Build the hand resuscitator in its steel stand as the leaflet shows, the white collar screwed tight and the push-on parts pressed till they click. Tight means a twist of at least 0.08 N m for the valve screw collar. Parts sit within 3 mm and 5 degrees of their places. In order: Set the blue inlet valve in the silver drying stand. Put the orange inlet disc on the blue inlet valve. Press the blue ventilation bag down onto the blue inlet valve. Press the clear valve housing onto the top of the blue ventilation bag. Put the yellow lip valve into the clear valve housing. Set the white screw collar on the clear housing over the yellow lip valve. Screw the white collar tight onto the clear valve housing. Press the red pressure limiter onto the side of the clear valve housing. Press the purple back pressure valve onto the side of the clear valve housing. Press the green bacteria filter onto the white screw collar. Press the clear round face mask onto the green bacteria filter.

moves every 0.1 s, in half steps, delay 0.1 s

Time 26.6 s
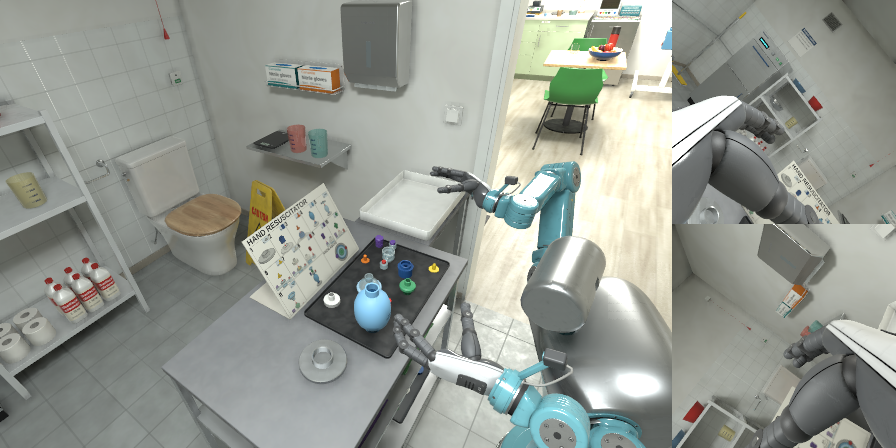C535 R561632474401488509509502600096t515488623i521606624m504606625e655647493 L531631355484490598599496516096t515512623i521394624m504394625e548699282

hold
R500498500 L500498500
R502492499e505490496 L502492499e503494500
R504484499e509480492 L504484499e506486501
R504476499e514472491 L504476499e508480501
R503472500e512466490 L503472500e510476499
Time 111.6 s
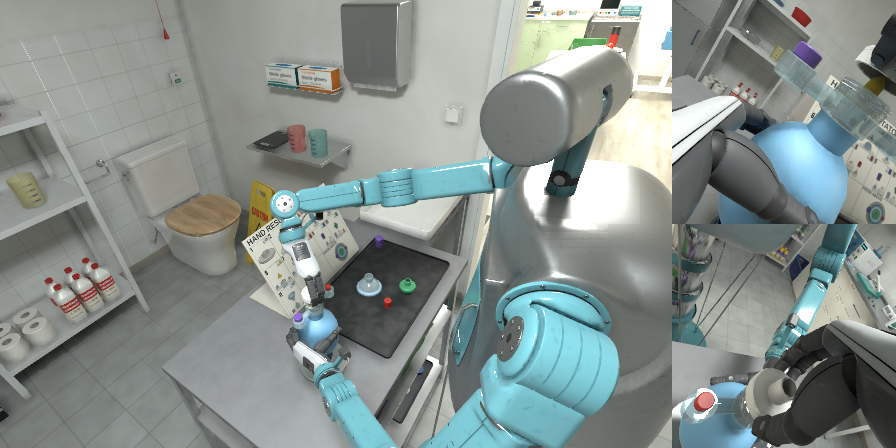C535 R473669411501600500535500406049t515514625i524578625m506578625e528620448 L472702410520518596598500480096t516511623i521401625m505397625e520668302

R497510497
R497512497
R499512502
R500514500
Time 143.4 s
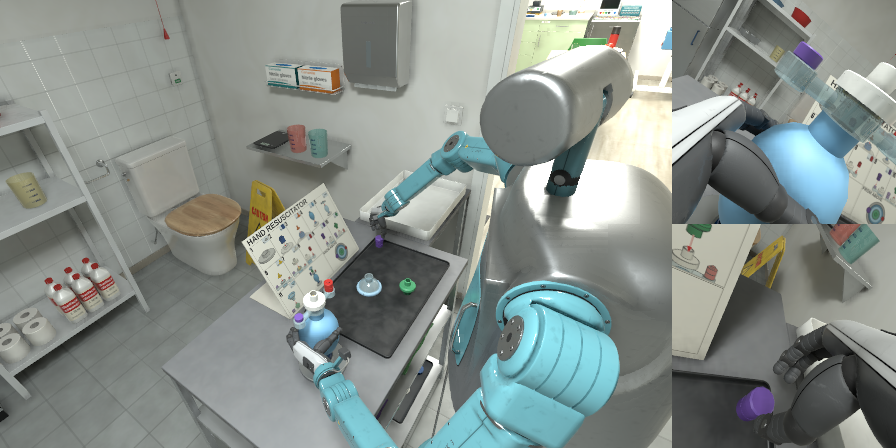C535 R526722541500600500463500593046t515516624i524577626m507577625e579623493 L472702410520518596598500480096t515513623i521403625m505399625e520668302

hold
hold
R498516499
R500530500t500504500i500497500m500498500
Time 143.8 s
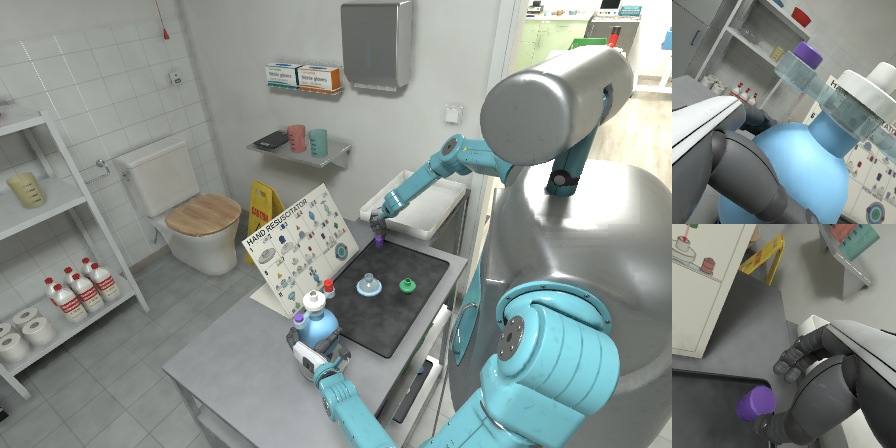C535 R526723541500600500464500593046t515516624i524577626m507577625e579624493 L472702410520518596598500480096t515513623i521403625m505399625e520667302

R501538498i500498500m500499500
R498536499t501514498i499493499m499494499
R498532499t500502500i500498500m500497500
R500526500t501509498i499494499m500495499
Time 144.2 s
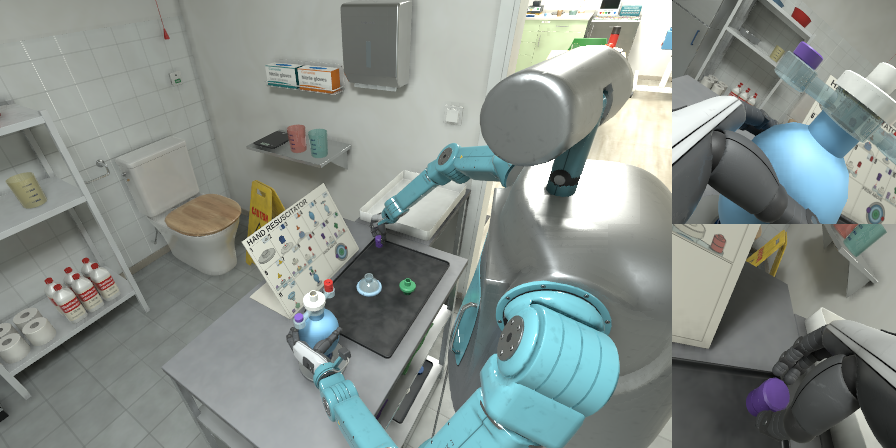C535 R526730541500600499464501593037t515522624i524574625m507575625e576629490 L472702410520518596598500480096t515513623i521403625m505399625e520667302

R502516501t500496501i500501500m500500501
Rt500496501
hold
Rt500501500i500498500m500498500
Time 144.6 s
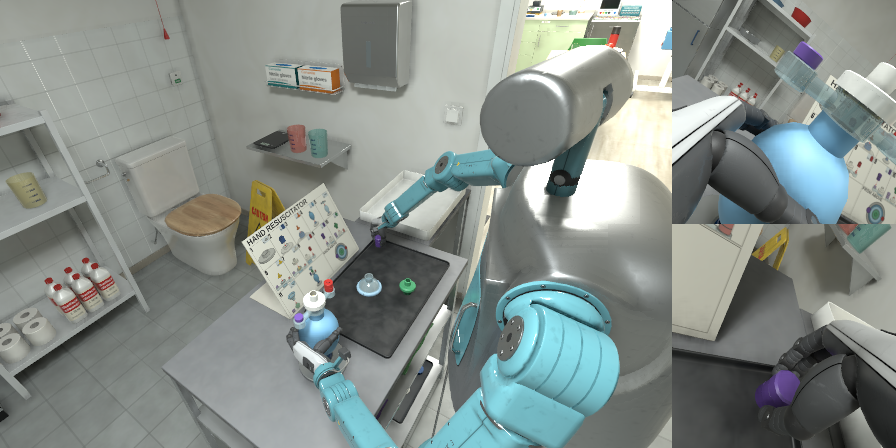C535 R526733541500600500464500593034t515523624i523572625m506572625e574633487 L472702410520518596598500480096t515513623i521403625m505399625e520667302

Rt500505500i500496500m500495500
Rm500495500
Rt500504500i500496500m500495500
Rt500504500i500496500m500495500
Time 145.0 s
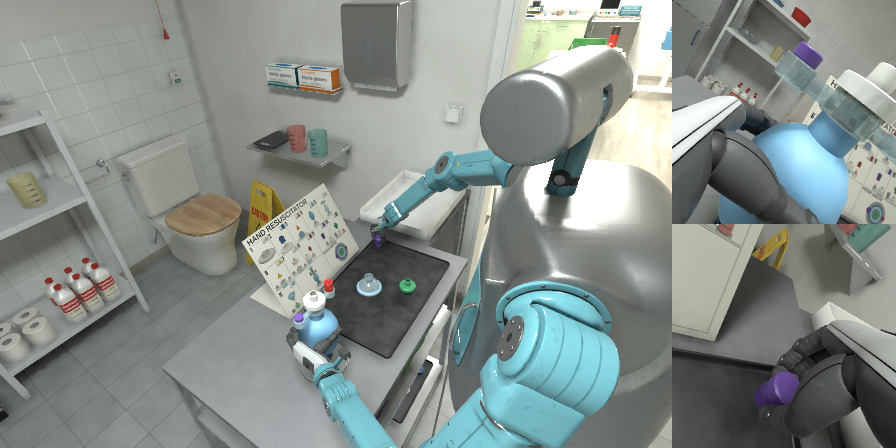C535 R526733541500600500464500593026t515526624i523568625m506568625e574633487 L472702410520518596598500480096t515513623i521403625m505399625e520667302

Rt500501500i500496500m500498500
Ri500501500
Rt501512497i500496499m500494498
Rt502524492i499490497m499489495
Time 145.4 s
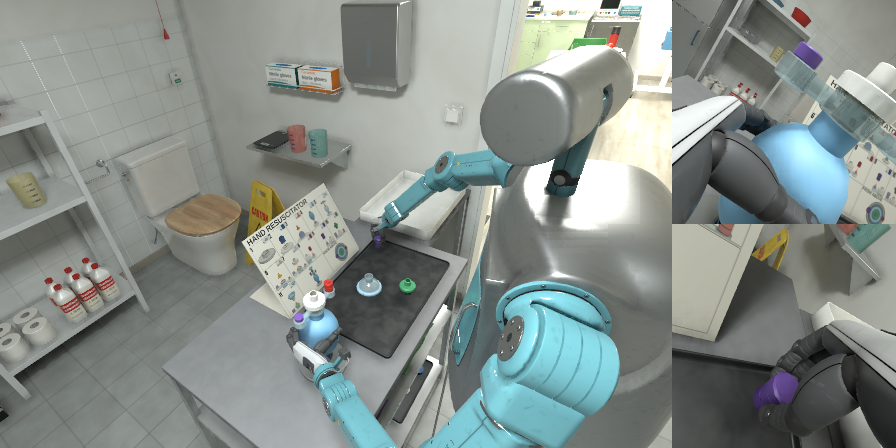C535 R526733541500600500464500593025t515526625i524567625m506566626e574633487 L472702410520518596598500480096t515513623i521403625m505399625e520667302

Rt503532487i498485495m499484493
Rt503530488
Ri498484495m500484493 Lt501467505
hold
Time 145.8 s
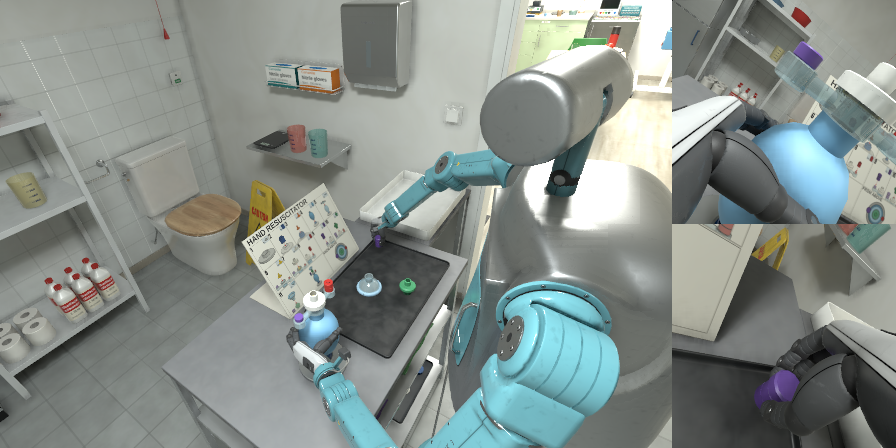C535 R526733541500600500464500593021t516530624i524566625m506565625e574633487 L472702410520518596598500480096t515513623i521403625m505399625e520667302

hold
R492476491500496500500e507470517
R484450478500492500500e521444531
R470434458500488500500e527436533
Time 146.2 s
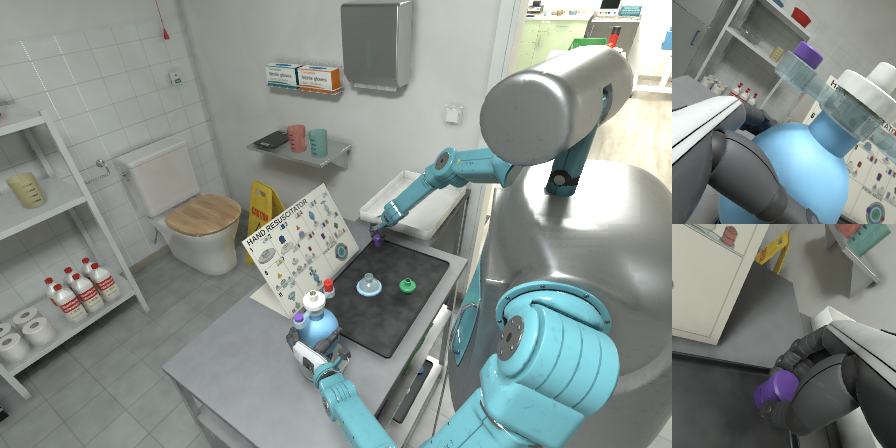C535 R525728539500600500461500592021t516530624i525565625m506565625e576627491 L472702410520518596598500480096t516513623i521403625m505399625e520667302

R456432441500484500500e523442525
R448432431500480500500e516450519
R446434427498478499500e508456512
R446438425498478499500e501462508
